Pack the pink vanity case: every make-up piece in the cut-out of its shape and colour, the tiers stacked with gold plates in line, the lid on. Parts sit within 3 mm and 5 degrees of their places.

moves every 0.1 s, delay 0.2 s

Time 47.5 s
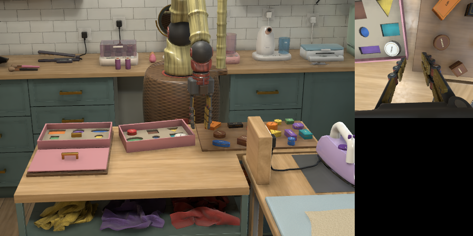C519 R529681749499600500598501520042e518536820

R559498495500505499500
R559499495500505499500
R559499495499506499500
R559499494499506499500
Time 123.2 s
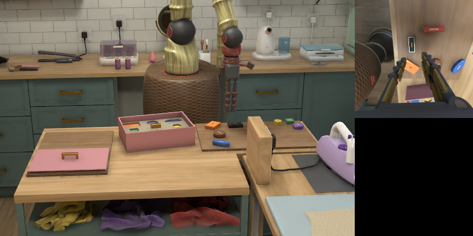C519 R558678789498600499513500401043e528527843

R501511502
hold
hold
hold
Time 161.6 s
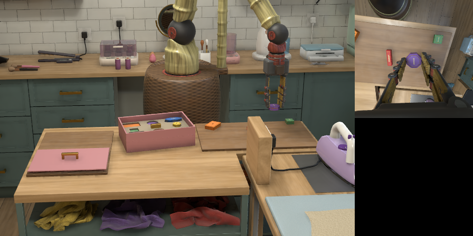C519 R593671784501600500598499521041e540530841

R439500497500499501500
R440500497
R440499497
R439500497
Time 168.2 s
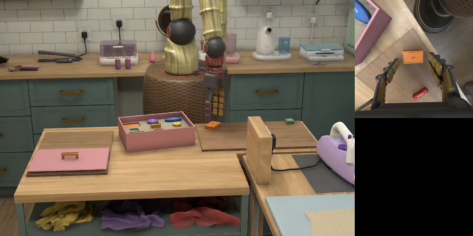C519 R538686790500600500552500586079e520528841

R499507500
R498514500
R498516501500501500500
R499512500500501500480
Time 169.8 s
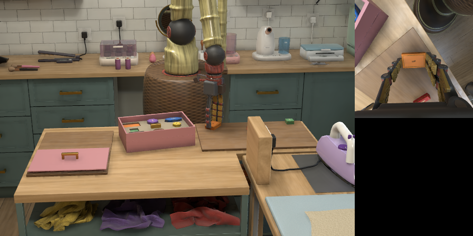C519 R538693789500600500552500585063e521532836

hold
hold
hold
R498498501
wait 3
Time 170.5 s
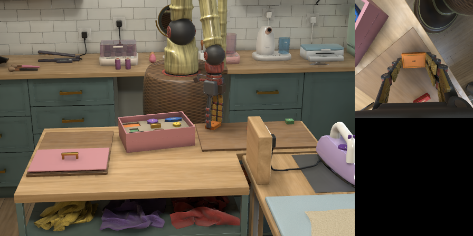C519 R538693790500600500552500585063e521532836

R499490501
R498480500500501500500
R493466499500504500500
R485458498501507500500
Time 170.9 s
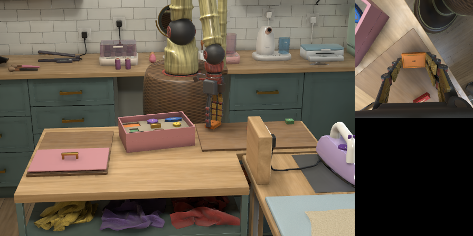C519 R538690789500600499553501585063e520530839

R471458494500511500500
R459467492500513500500
R450479489500515500500
R446488487500516501500
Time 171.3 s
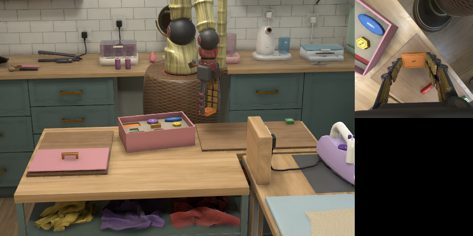C519 R528675787501600499563500577063e513522849

R444494487499517503500
R443498488498517505500
R443499488497517506500
R443500489497517506500
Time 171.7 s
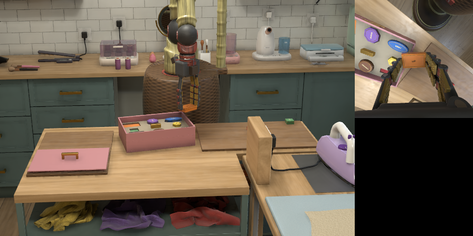C519 R506672782499600498579502561063e505521849

R443500489497517506500
R442501488497516506500
R442500487498515506500
R444500488499513506500
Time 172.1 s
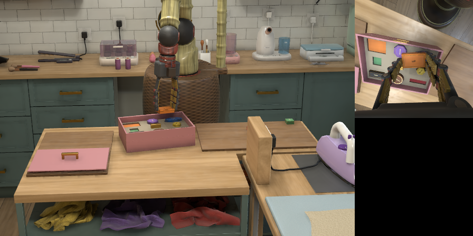C519 R483672776492600496591509541063e499523846

R448500489499510505500
R454501491499508504500
R465500493
R477499496
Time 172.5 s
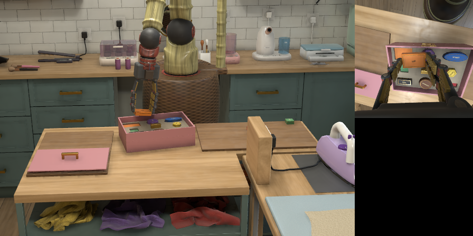C519 R462673771486599496595514527063e492526840

R488499498499501501500
R496499500
hold
hold
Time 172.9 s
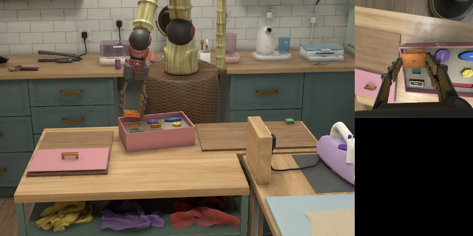C519 R455673770485599496596515524063e489527839

hold
hold
R501499501
hold
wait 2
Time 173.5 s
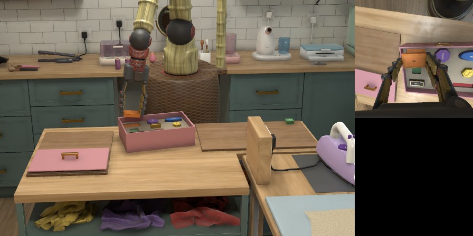C519 R456673770485599496596516524063e489527839

R501504501
R501511500500499500500
R501516501
R500516501
R500513501
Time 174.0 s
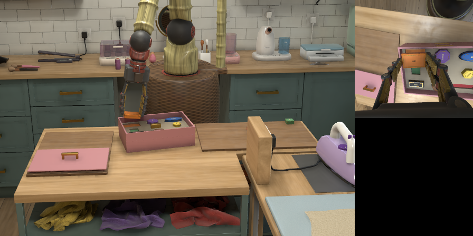C519 R456676770485599496596516525063e488529836

R500509501
R500505502
R501503502500500500510
R501501501500500500505
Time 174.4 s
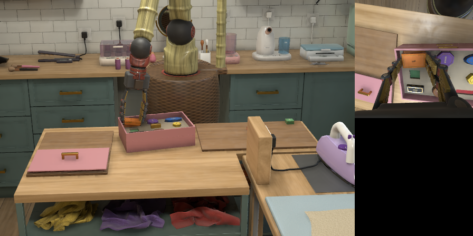C519 R456682770485599496595516525063e487531833

hold
R500499501
hold
hold
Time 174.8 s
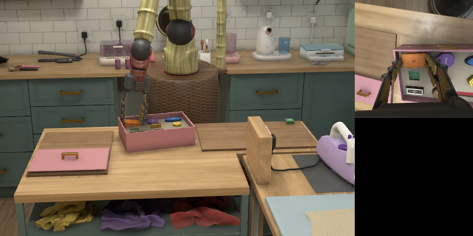C519 R456683770485599496595516525064e487532833

hold
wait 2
R503490501
R508481501500500500464
R524476501
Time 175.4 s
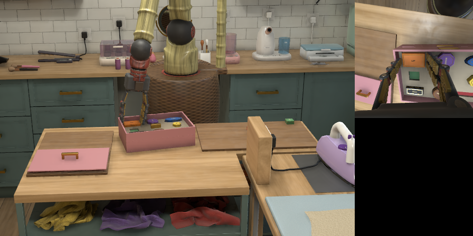C519 R456683770485599496596515525068e487531834

R541479503500501500500
R554484502500501499500
R560491502501501498500
R561496501501501496500
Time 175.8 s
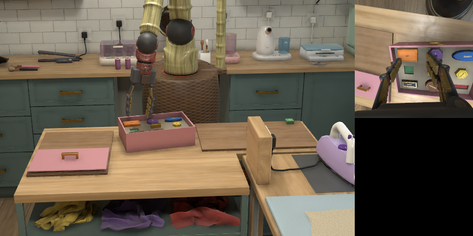C519 R467675770485599496596516524064e495526840

R560498502501502495500
R560499503501502495500
R560499503501502495500
R561499502501503494500
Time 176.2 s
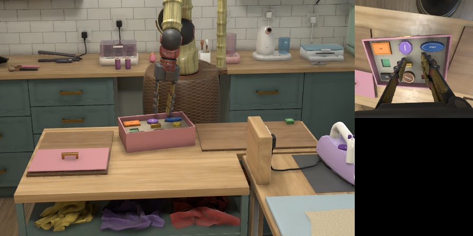C519 R492673771488599497597512522032e504525841

R560499502501503494500
R560499502501503494500
R560499502501502494500
R560499502501502495500
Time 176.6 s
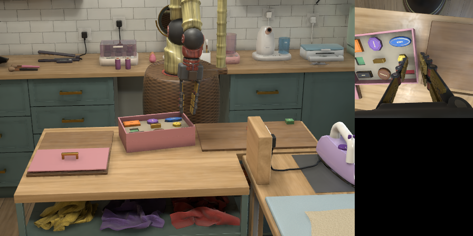C519 R517673772494600499598507519032e512525840

R560499502501503496500
R560500502500503497500
R559502502500502498500
R559505502500502498500
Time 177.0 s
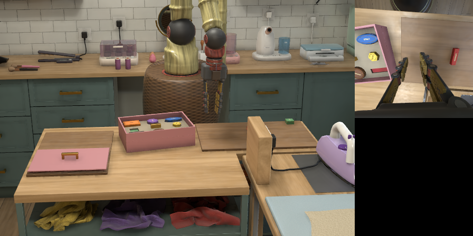C519 R542673772498600500599502515032e521527839

R558509502500502498500
R552515502500502498500
R542521502
R526522501
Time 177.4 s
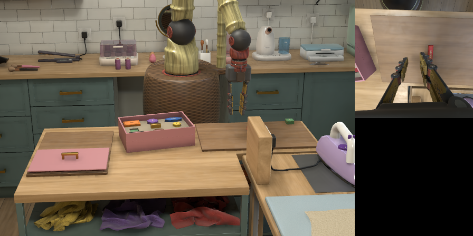C519 R566676773499600500599501513032e533531835

R511519501
R502511501
hold
hold
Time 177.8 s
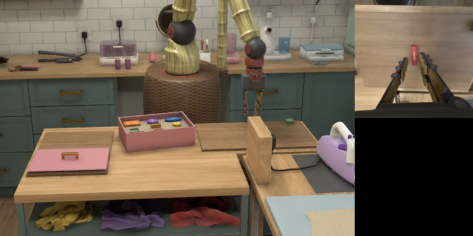C519 R575685773499600501599501512032e538536831

hold
hold
hold
hold
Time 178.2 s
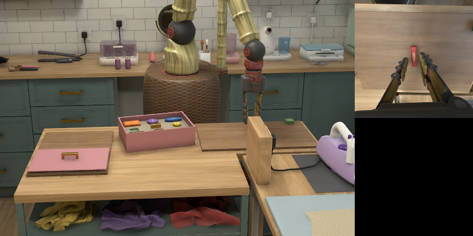C519 R575685773500600500599500512032e538537831

R498498501
hold
R498498501
hold
hold
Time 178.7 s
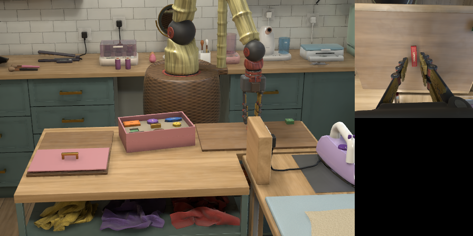C519 R575685773500600500599500512032e538536831

hold
R500507501
R500515502
R500517502
R500512501499500500480
R499507501
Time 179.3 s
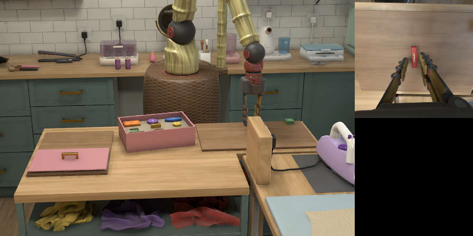C519 R575690774500600500599500512032e540539828

R498504502
hold
hold
hold
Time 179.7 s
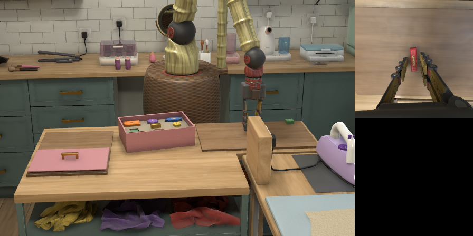C519 R575693774500600500599500512029e541541827

hold
hold
hold
R499498501500500500493
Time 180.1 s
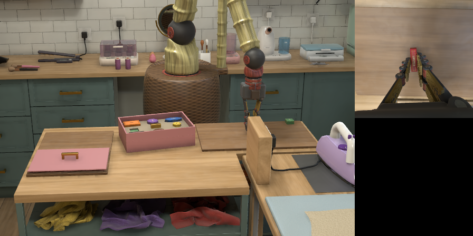C519 R575693774500600500599500512016e541541827

R499498501500500500504
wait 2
R499489501500501500500
R498479501500503500500
R492464499500509500500
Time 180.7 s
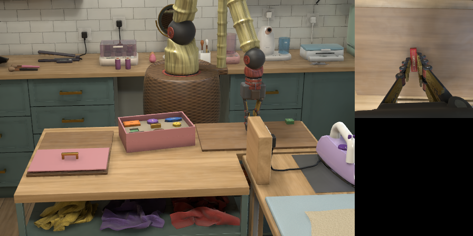C519 R575693774500600500599500512016e540540828

R483457497500515500500
R470458491500522500500
R457468488501528500500
R449479485501533500500
